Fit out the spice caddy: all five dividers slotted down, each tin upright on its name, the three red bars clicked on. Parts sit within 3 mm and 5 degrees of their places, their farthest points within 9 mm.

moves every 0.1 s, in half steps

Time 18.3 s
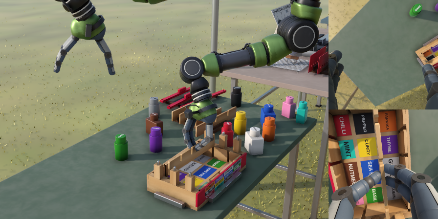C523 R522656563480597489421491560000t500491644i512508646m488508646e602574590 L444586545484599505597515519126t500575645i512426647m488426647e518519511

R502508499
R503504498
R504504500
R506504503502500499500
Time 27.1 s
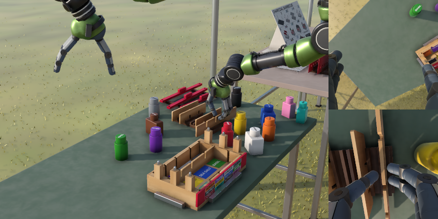C523 R550667650503599516575508434014t500484646i512515646m488515646e627575588 L444586545484599505597515519126t500575645i512426647m488426647e518519511

hold
hold
hold
hold
Rt500505500i500496500m500496500
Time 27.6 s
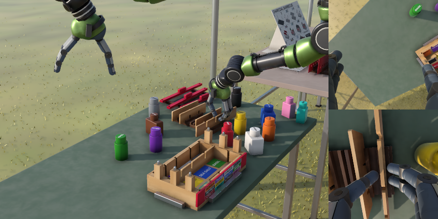C523 R550668650503599516575508434014t500484646i512515646m488515646e627575588 L444586545484599505597515519126t500575645i512426647m488426647e518519511

Ri500495500m500495500
Rt500506500
Rt500506500i500495500m500495500
Rt500506500i500495500m500495500
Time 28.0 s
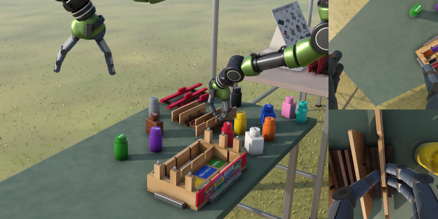C523 R550668650503599516575508434005t500489646i512511647m488511647e627575588 L444586545484599505597515519126t500575645i512426647m488426647e518519511

Rt500502499i500499500m500499500
Rt500509495i500494497m500494497
Rt500517491i500488494m500488494
R500496500t500522487i500483491m500483491
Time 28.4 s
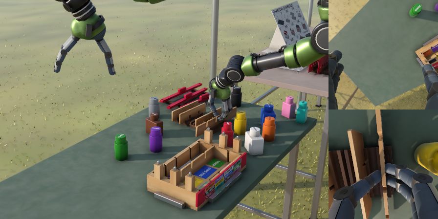C523 R551668650503599516575508434001t500491645i512510647m488510647e627575588 L444586545484599505597515519126t500575645i512426647m488426647e518519511

R500480500t500520489
R501460497t500520489i500483492m500483492
R499430487
R495406473499498498500
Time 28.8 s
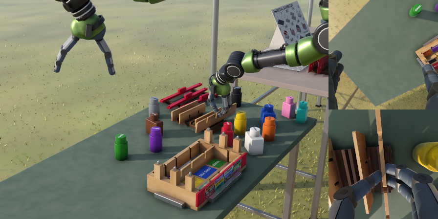C523 R550662650503599516575508434000t500492645i512509646m488509646e629574586 L444586545484599505597515519126t500575645i512426647m488426647e518519511

R491398441498498497500
R482402411497498495500
R477420381495498496500
R475436366494498494500
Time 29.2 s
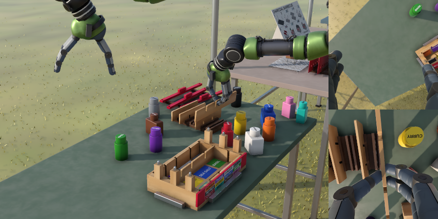C523 R547646637505599515576506435000t500492645i512509646m488509646e637573586 L444586545484599505597515519126t500575645i512426647m488426647e518519511

R472454357494496494500
R472466354494496494500
R470476350494496494500
R470484350493498492500
